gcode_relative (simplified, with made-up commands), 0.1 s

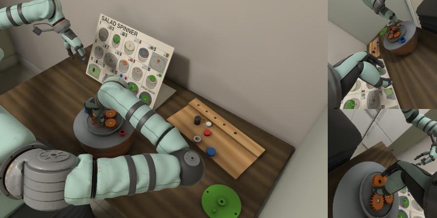R 330 -38 170, 0 0 -100, 0 100 0, 20, tips 13 17 105, 12 62 105, 6 37 53. L 465 206 226, 0 0 -100, -17 99 0, 24, tips 13 -14 104, 13 -64 105, 6 -36 62. Base. Camera -8 -572 878, 54 40 -74, 62 -78 3

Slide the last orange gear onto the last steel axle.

T1 G91 G1 X0.0 Y-0.2 Z-2.5 A0.0 B0.0 C0.0 S4.6
T2 G91 G1 X0.0 Y0.0 Z0.0 A0.0 B0.0 C0.0 S24.2
